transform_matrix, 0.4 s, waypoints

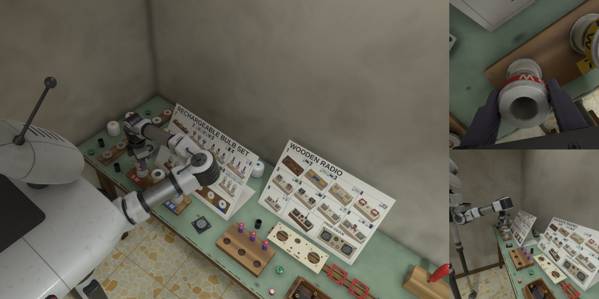R 581 204 85, 0 0 -100, -36 -93 0, 49. Base. Camera 35 -566 1199, 56 37 -74, 62 -78 7
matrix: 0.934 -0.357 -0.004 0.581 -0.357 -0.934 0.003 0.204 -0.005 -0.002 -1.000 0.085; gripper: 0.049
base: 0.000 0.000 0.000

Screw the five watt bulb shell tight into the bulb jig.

matrix: 0.645 -0.764 -0.009 0.582 -0.764 -0.645 -0.007 0.204 -0.001 0.011 -1.000 0.085; gripper: 0.039
